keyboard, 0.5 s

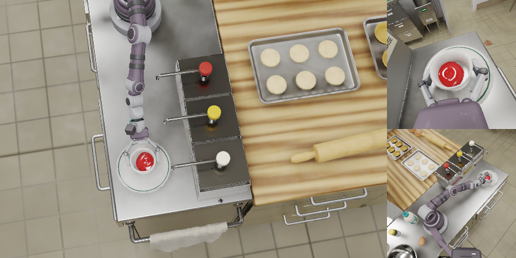R -94 1670 416, 13 48 -87, -99 0 -15, 77. Camera 1717, 3 95 30, 100 -3 0

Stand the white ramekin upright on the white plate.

> f6 x10
